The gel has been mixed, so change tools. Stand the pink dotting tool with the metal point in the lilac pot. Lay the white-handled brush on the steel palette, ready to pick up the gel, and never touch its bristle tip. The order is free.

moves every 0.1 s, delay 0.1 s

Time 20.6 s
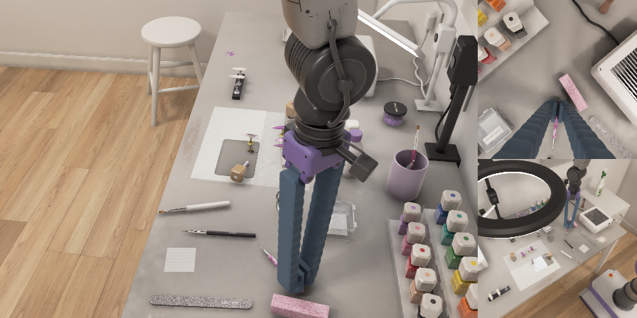C542 R528678366500600500419500441000e489472357

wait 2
R499496500500500500520
R499493500
R499491500
R499492500
R499494500
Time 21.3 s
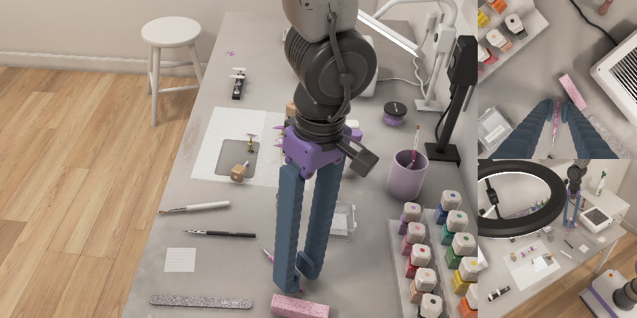C542 R528676366500600500419500441020e488470357

hold
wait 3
R500500500
R500501500500501499500
R500502500
R499503500
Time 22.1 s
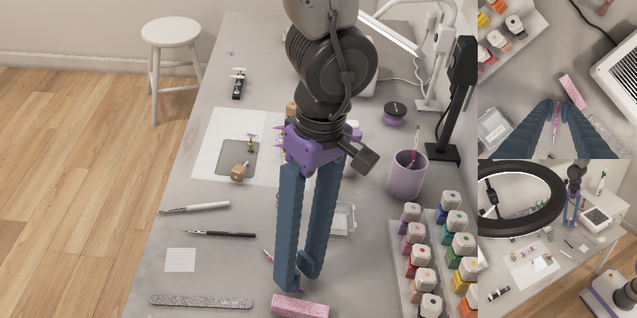C542 R528676366500600500419500442020e488470357

R499504500
R499504500
R499504500
R499498500
hold
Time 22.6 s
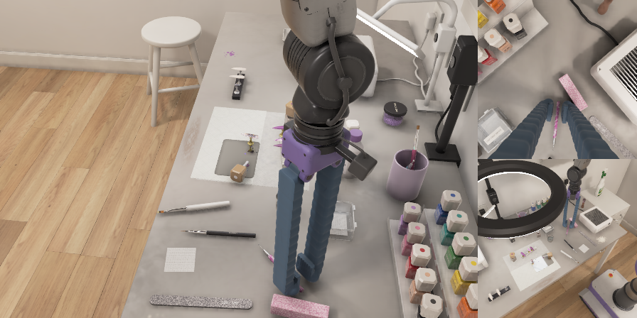C542 R528678366500600499418500442020e489472358

hold
hold
hold
hold
hold
R500498501500500500487
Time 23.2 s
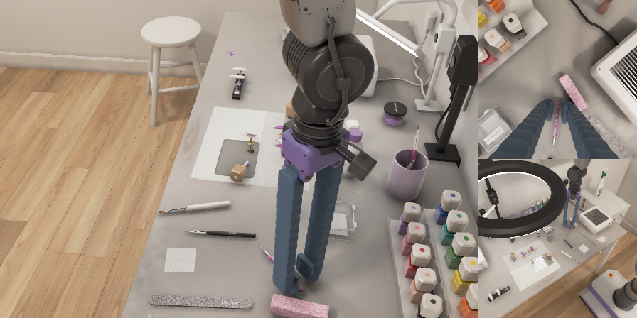C542 R528678366501600500418500442020e489471357

hold
hold
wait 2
R499500500
R499501500500500500495
hold
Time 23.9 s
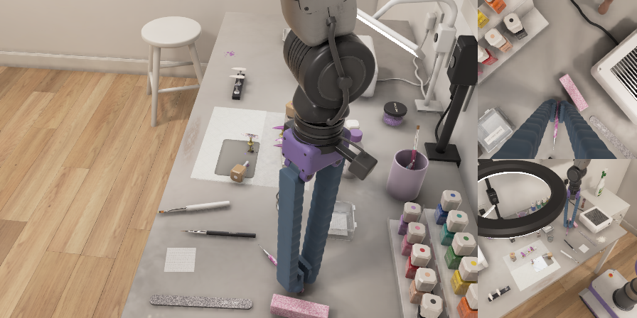C542 R528678366500600500418500442004e489472357

hold
hold
R499498500500500500509
hold
hold
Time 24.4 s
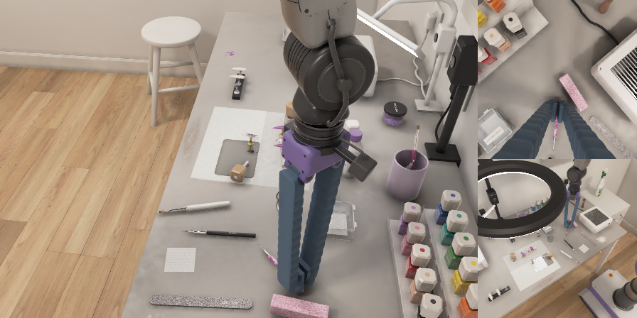C542 R528678366500600500418500442001e489472357

hold
R500499499
R500499497
R499501497
R499502499
R499503500
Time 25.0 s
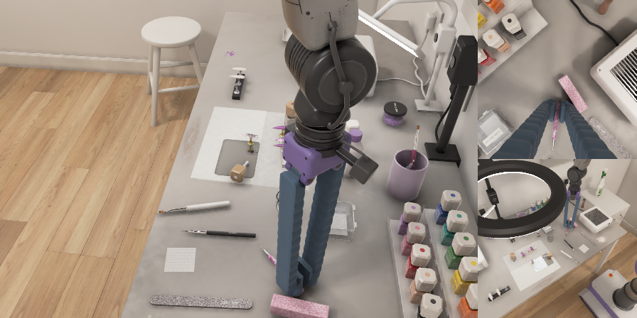C542 R528679365500600500418500442008e489472357

R500504500
R500504500
R499504500
R499503500
R499498500
